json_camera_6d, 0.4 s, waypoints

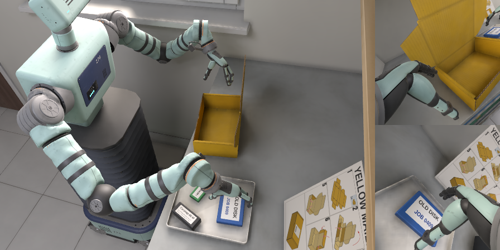R 131 232 971, 9 65 76, 98 9 -20, 81, tips 13 -19 99, 18 96 100, 3 98 100. L 116 -175 1243, -9 89 45, -91 -26 33, 81, tips 13 10 103, 18 -89 104, 4 -90 105. Base. Camera 952, -9 -65 -76
{"right": {"position": [0.131, 0.232, 0.971], "rotation": [0.194, -0.758, 0.623, 0.976, 0.089, -0.196], "gripper": 0.081, "thumb": [0.013, -0.019, 0.099], "index": [0.018, 0.096, 0.100], "middle": [0.003, 0.098, 0.100]}, "left": {"position": [0.116, -0.175, 1.243], "rotation": [-0.412, 0.377, -0.830, -0.907, -0.260, 0.332], "gripper": 0.081, "thumb": [0.013, 0.010, 0.103], "index": [0.018, -0.089, 0.104], "middle": [0.004, -0.090, 0.105]}, "base": [0.000, 0.000, 0.000]}

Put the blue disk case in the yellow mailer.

{"right": {"position": [0.133, 0.256, 0.998], "rotation": [0.205, -0.756, 0.622, 0.974, 0.096, -0.205], "gripper": 0.081, "thumb": [0.013, -0.015, 0.100], "index": [0.018, 0.089, 0.103], "middle": [0.003, 0.092, 0.103]}, "left": {"position": [0.128, -0.203, 1.265], "rotation": [-0.358, 0.391, -0.848, -0.931, -0.212, 0.296], "gripper": 0.081, "thumb": [0.012, 0.010, 0.104], "index": [0.018, -0.089, 0.104], "middle": [0.004, -0.090, 0.105]}, "base": [0.000, 0.000, -0.001]}
